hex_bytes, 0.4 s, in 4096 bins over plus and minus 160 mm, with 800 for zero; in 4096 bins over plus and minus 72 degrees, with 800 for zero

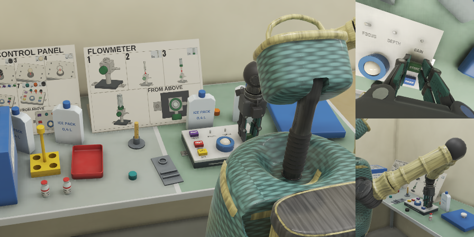R 284 1045 1450, 0 100 0, 97 0 23, 29. Camera 1109, 2 57 82, 100 -4 0

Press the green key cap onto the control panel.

7FF80087D800800800D2D
